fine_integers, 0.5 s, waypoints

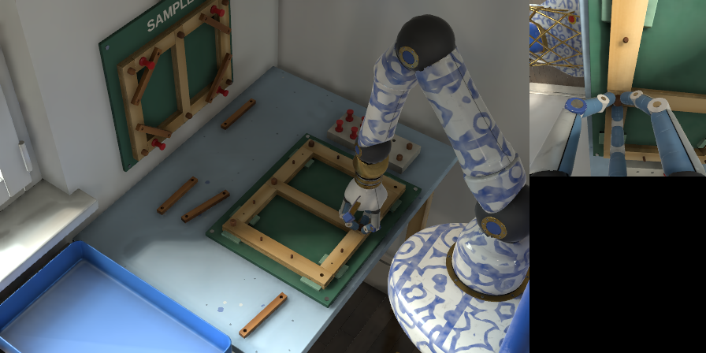R 363 -52 33, 0 0 -100, 91 -40 0, 10, tips 0 -13 146, 12 6 146, -11 6 146. Base. Camera -116 966 1352, 41 -55 -72, -80 -59 0
36269,-5188,3283,-26314,-17154,17,962,0,-1281,14624,1172,649,14605,-1083,566,14636,0,0,0

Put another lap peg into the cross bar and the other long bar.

36266,-5195,3298,-26314,-17149,16,2529,0,-2188,14662,1949,1115,14642,-1955,1079,14670,15,1,-1
